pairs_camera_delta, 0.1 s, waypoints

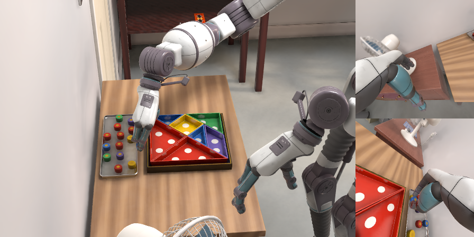R -110 72 1649, -20 78 59, -21 55 -81, 6, tips 22 40 154, 23 77 156, 9 55 84. L 202 170 1231, 1 79 61, 91 -26 31, 119, tips 21 13 152, 30 -130 154, 6 -130 154. Base. Camera 1132, -1 -79 -61

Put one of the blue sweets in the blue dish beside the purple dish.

R: position x=+83 y=-21 z=+29 rotation rx=-0.1 ry=-4.6 rz=-4.1 grip=-6 thumb thumb_x=+1 thumb_y=+6 thumb_z=-1 index index_x=+0 index_y=-6 index_z=-1 middle middle_x=+0 middle_y=+0 middle_z=-1 | L: position x=+0 y=+0 z=+0 rotation rx=-0.1 ry=+0.0 rz=-0.1 thumb thumb_x=+0 thumb_y=+0 thumb_z=+0 | base forward=+0 left=+0 turn_left=+0.0
